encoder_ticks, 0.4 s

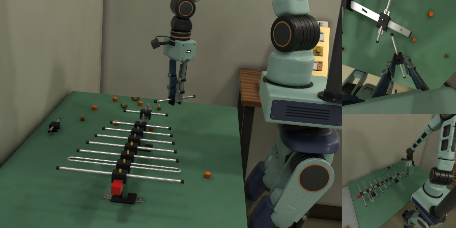R joints 52 25 45 133 -35 33 -20, 367 -74 151, 0 -1 -100, 64 -77 1, 25. Torso joints 398. Base. Camera 275 1578 658, 6 -94 -33, -99 -9 8
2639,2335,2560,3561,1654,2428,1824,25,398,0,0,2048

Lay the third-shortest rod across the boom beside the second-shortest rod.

2419,2344,2519,3458,1733,2494,2208,0,398,0,0,2048
